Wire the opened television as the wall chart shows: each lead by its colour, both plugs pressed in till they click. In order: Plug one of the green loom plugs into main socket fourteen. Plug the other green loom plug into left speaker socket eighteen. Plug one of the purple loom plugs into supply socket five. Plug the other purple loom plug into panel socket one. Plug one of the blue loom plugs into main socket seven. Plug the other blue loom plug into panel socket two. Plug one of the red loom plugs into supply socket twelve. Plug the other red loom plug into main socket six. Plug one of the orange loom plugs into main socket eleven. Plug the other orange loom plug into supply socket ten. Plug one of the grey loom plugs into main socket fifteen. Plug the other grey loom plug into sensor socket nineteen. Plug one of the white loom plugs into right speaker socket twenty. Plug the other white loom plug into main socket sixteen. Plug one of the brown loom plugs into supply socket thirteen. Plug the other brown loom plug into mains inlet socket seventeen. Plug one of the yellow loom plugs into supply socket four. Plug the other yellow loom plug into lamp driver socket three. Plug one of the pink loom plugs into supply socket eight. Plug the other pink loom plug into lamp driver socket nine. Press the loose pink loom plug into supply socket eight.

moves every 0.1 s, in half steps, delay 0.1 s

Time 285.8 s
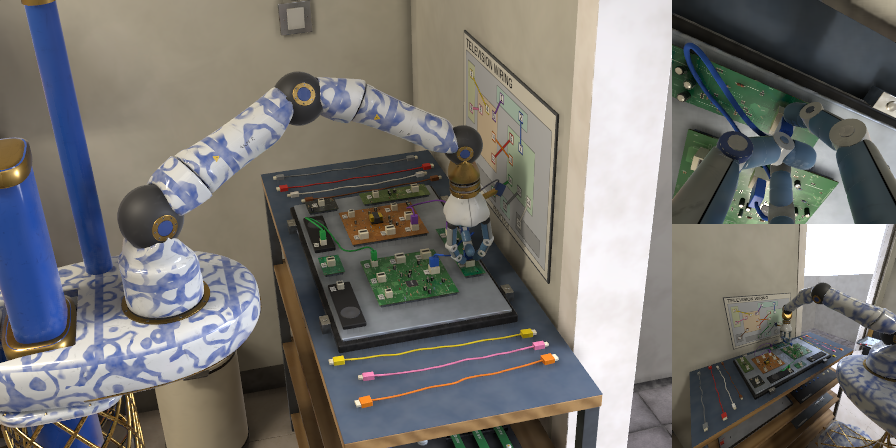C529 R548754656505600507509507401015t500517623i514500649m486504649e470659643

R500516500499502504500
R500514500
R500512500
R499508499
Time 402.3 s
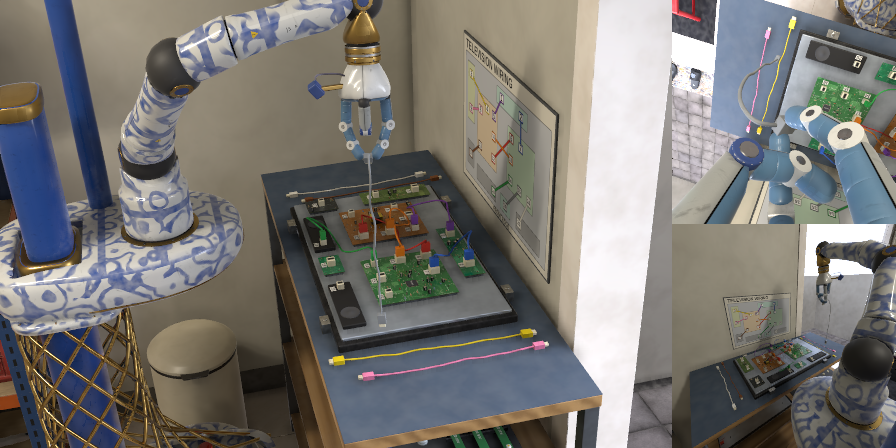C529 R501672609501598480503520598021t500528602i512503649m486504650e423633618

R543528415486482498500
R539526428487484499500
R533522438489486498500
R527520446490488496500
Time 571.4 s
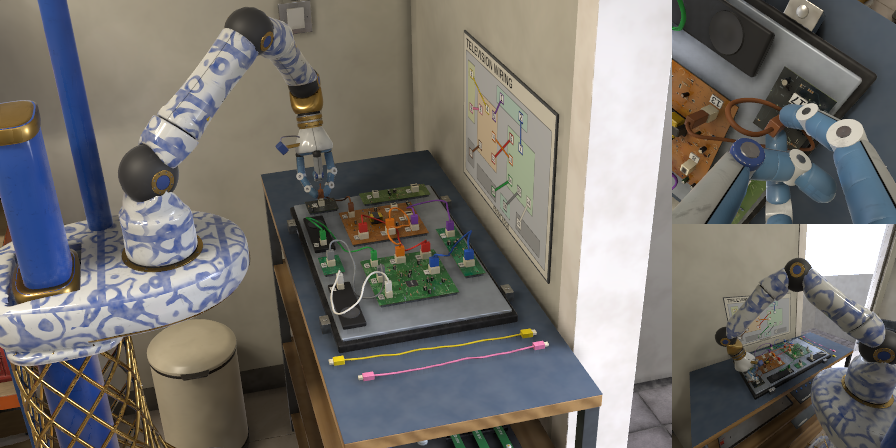C529 R471751731507595471481530594018t500528603i512498647m489499647e446640689

R501502493539500508500
R503502494534500507500
R501502496526500505500
R501502499516500504500
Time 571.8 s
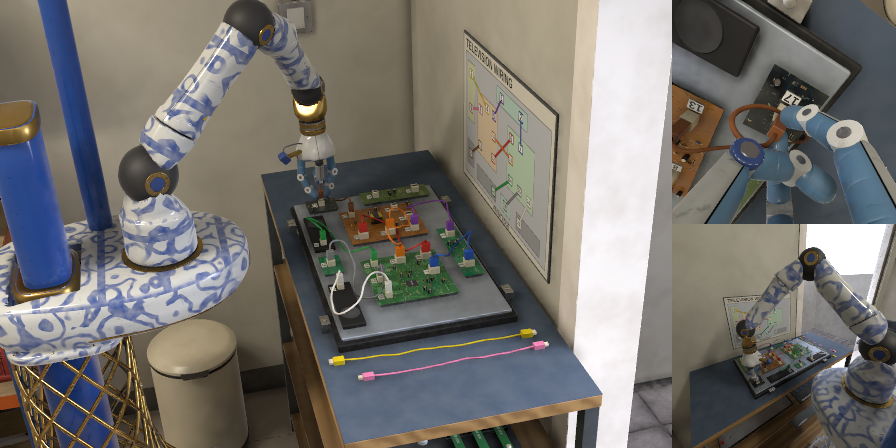C529 R471751731502600500481500598017t500528603i511499647m490499647e448633674

R501504501504500501500
R500504503493500499500
hold
R500504503497500500500
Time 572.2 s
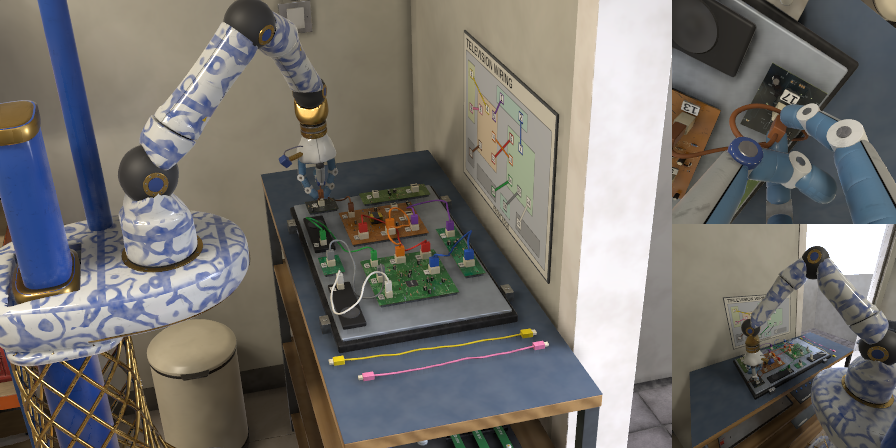C529 R471751730502600502480498598018t500528603i512499647m489499647e448633674

hold
hold
Rt500491515
Rt500489518
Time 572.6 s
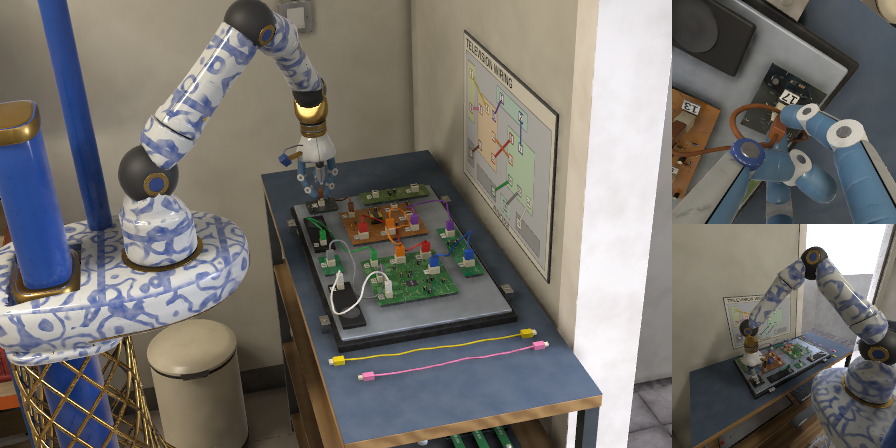C529 R471751731502600501480500598018t500528603i512499647m489499647e448633675

Rt500490516
Rt500495509
Rt500498505
Rt500499504
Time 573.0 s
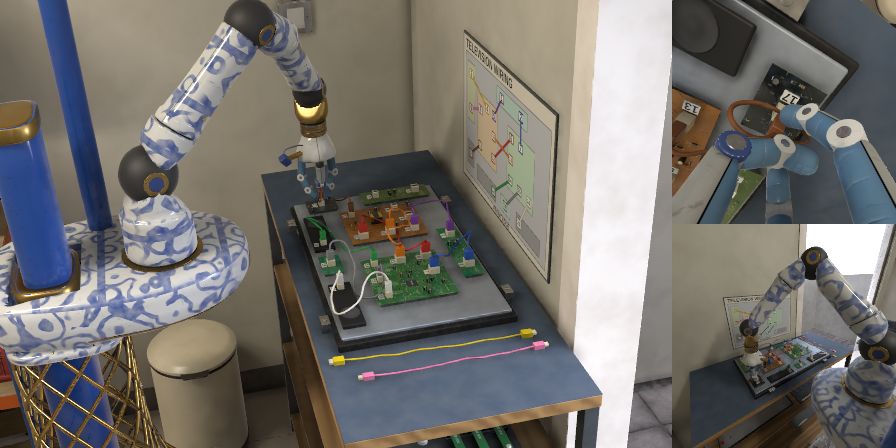C529 R471751731502600501480500598011t500518621i512498647m489499647e448633675

hold
hold
hold
R500504503493500502500
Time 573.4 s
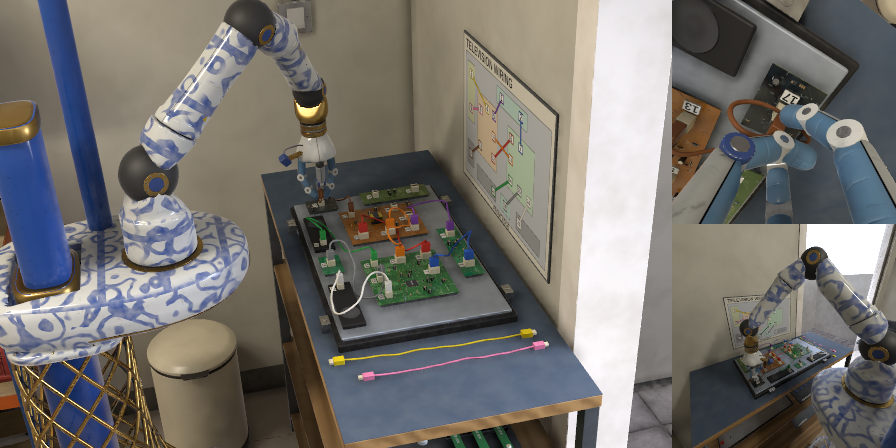C529 R471751731502600501480500598011t500518623i512498647m489499647e448633675

R502506504486502503500
R502508504487504505500
R500510503493506505500
R501510501497506503500
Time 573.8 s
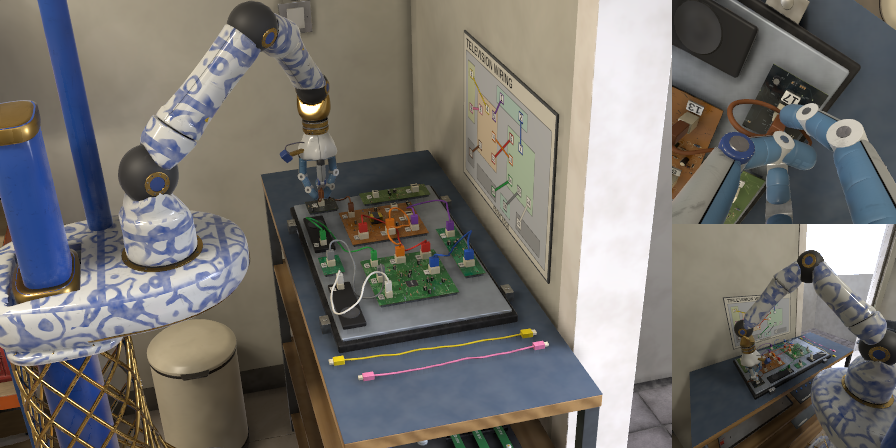C529 R471751731499600493482507598011t500518623i512498647m489499647e449635678

R501512501499502504500
R501512501499494507500
R503512500499488510500
R501512499498490509500
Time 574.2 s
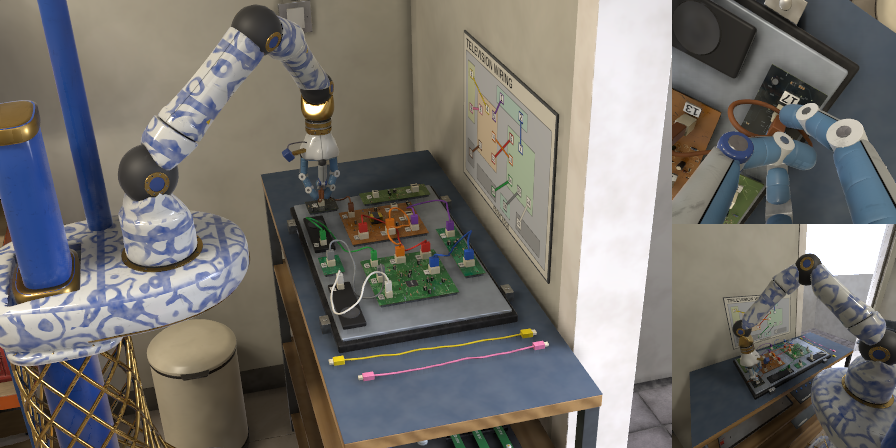C529 R471752731495600491481507598011t500518623i512498647m489498647e451637678

R500514500499498504500
R499514499501506496500
R499514499501512490500
R499514499501508493500
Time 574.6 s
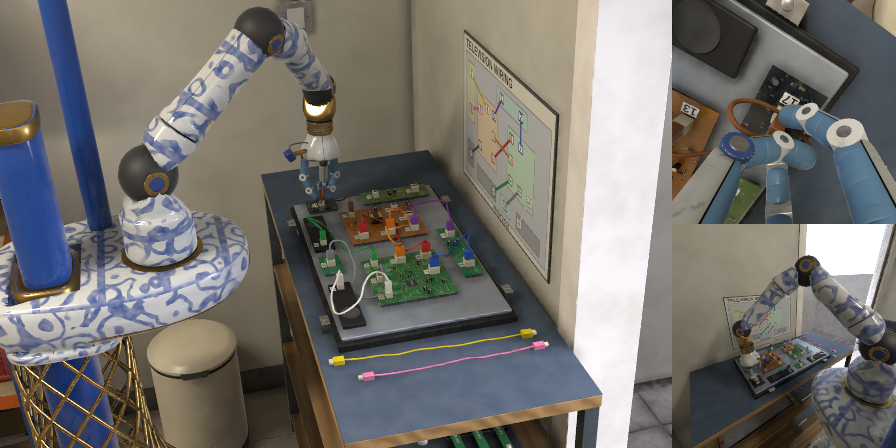C529 R471752731495600491481508598011t500518623i512497647m489498647e452638678

R499516499501500499500
R501516499500494506500
R503516500499492510500
R501518499499496504500
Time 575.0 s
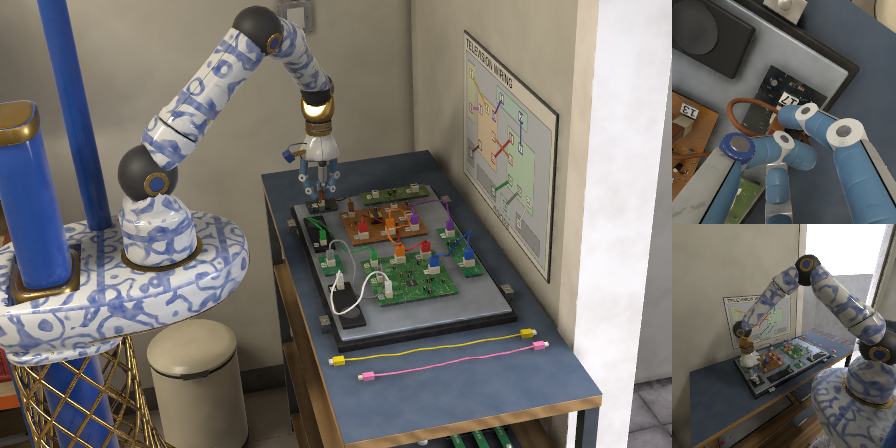C529 R471753731494599491480507598011t500518623i511497646m489498647e453639678

R500518497500502497500
hold
hold
R501514499
R501512499
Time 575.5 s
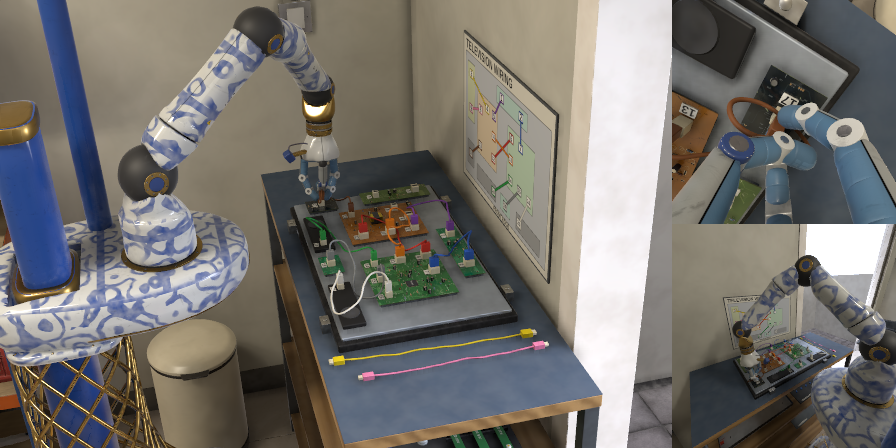C529 R471753731495599491481508598011t500518623i511497646m489498647e452638679

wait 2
R500510497
R500508497
R501506499
R501506499
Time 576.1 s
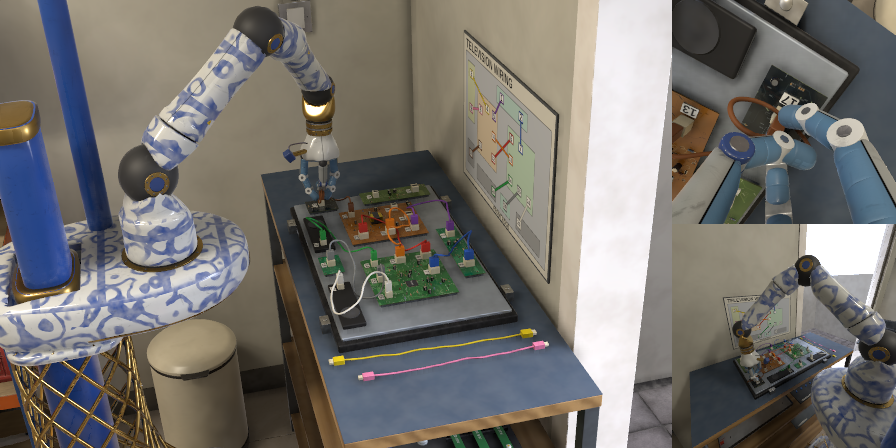C529 R471753731495599491481508598011t500518623i511497646m489498647e452638678

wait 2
R500506500t500509488
hold
Rt500508489
Rt500503492
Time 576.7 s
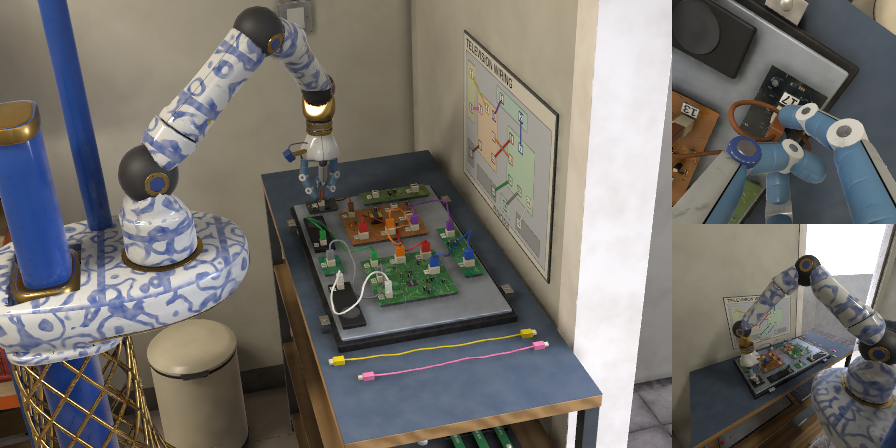C529 R471753731495599491481508598017t500526612i511497646m489499647e452638678

Rt500502494
Rt500501494
hold
hold
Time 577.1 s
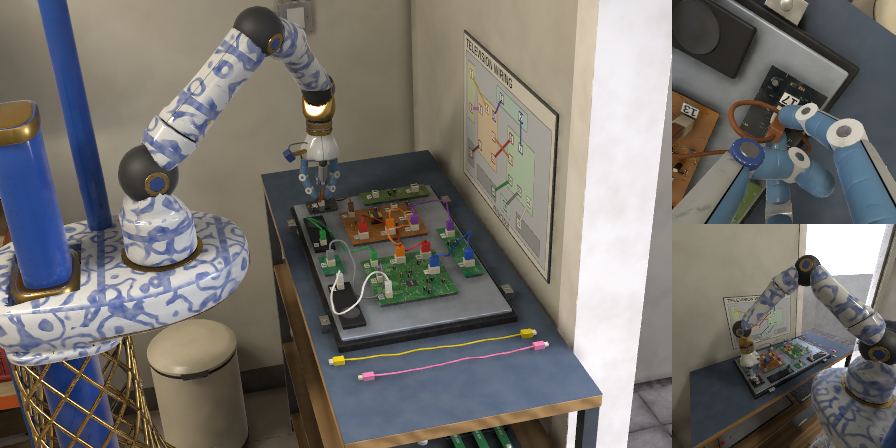C529 R471753731495599491481508598018t500528604i511497646m489499647e452638678

hold
hold
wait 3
Rt500500498i491502497m509501496
Rt500500497i508505500m492505500
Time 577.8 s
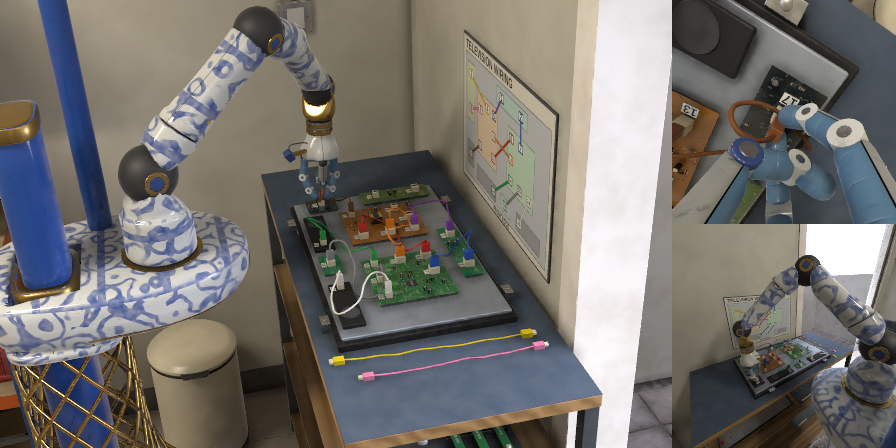C529 R471753731495599491481508598018t500528604i511497646m489499647e452638678

Rt500500497
Rt500500498i508505500m492505500
Ri507506499m492505499
Ri508509500m492508500
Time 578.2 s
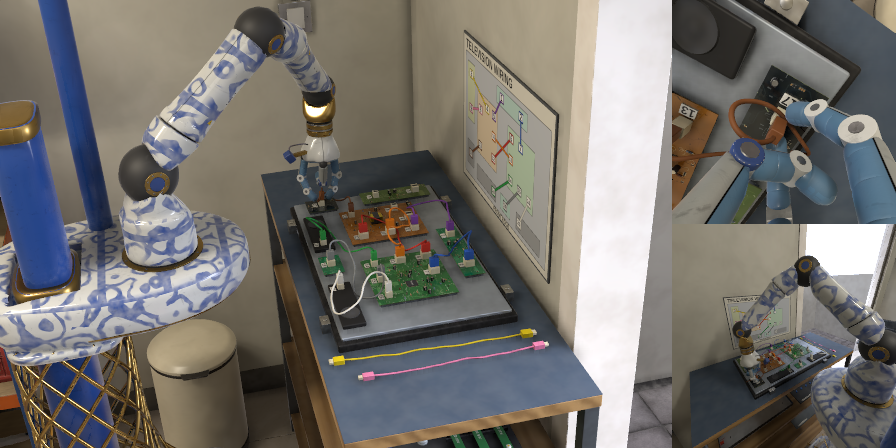C529 R471753731495599491481508598026t500528601i518501646m482503647e452639678

Rt500500501i505509501m495508500
Ri503508501m498507500
Ri500504501m500504500
Rt500500501i499502500
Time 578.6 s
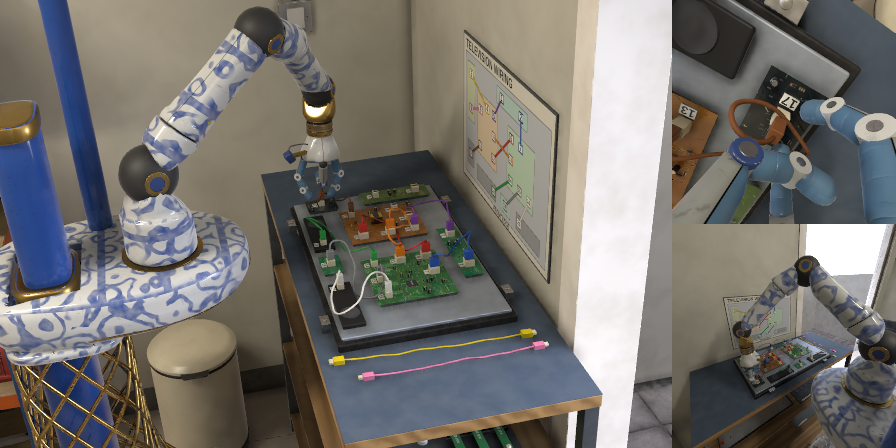C529 R471753731495599491481508598037t500528601i524511646m476511647e452638678

Ri499501500
Rm500501500
hold
Rt500497510
Rt500486526
Rt500486525
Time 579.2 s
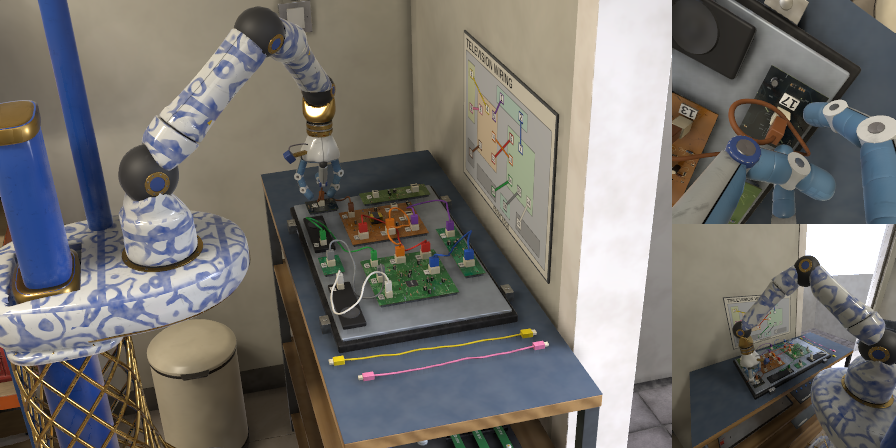C529 R471753731495599491481508598036t500525612i523513646m477513646e452638678

Rt500489516
Rt500495506
R500500497t500496503
Rt500495502
